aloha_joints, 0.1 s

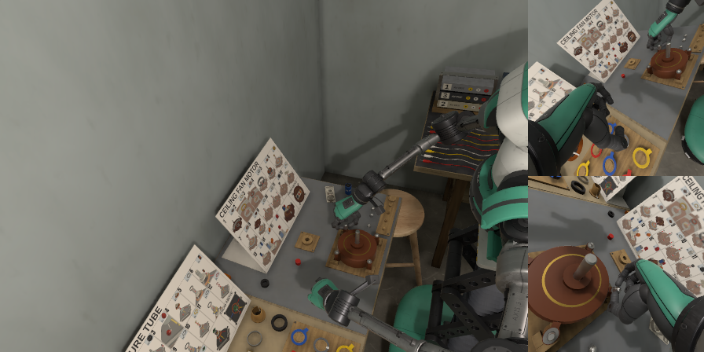R joints 39 34 -69 95 30 -49 31, 460 -41 57, -1 -1 -100, 84 54 -2, 5, tips 18 33 106, 18 62 108, 7 45 63, -11 43 56, -22 42 51. L joints 73 88 -95 110 107 -36 -25, 400 319 188, -11 -14 -98, -82 58 1, 31, tips 16 -15 107, 16 -78 108, 6 -44 75, -10 -40 66, -22 -39 59. Torso joints 358. Base. Camera 238 836 1235, 37 -62 -70, -91 -39 -13
[1.277, 1.536, -1.658, 1.913, 1.874, -0.631, -0.444, 0.32, 0.016, -0.015, 0.107, 0.016, -0.078, 0.108, 0.006, -0.044, 0.075, -0.010, -0.040, 0.066, -0.022, -0.039, 0.059, 0.686, 0.595, -1.211, 1.652, 0.515, -0.859, 0.532, 0.05, 0.018, 0.033, 0.106, 0.018, 0.062, 0.108, 0.007, 0.045, 0.063, -0.011, 0.043, 0.056, -0.022, 0.042, 0.051, 0.358, 0.000, 0.000, 0.000]

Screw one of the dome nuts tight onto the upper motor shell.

[1.277, 1.536, -1.658, 1.912, 1.874, -0.631, -0.444, 0.33, 0.016, -0.015, 0.108, 0.016, -0.078, 0.108, 0.006, -0.044, 0.075, -0.010, -0.040, 0.066, -0.021, -0.039, 0.059, 0.830, 0.626, -1.325, 1.546, 0.998, -0.703, -0.054, 0.05, 0.018, 0.033, 0.106, 0.018, 0.062, 0.108, 0.007, 0.044, 0.064, -0.011, 0.043, 0.056, -0.021, 0.041, 0.051, 0.358, 0.000, 0.000, 0.000]
